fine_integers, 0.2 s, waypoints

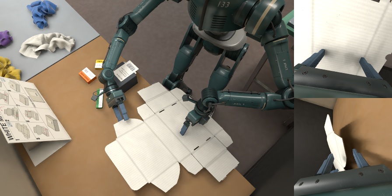R 663 -38 88, 42 82 -38, 17 -48 -86, 60. L 476 207 20, 32 -5 -94, -93 19 -33, 110. Base. Camera 856 346 1001, -33 -35 -88, -65 76 -7
66252,-3781,8830,-20011,888,-5548,5990,47590,20686,2027,-18341,22426,-3681,10992,0,0,0

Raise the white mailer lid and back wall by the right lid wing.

67024,-2193,8153,-20001,756,-5748,5190,47762,20760,1682,-18416,22410,-3590,11000,14,-6,-3
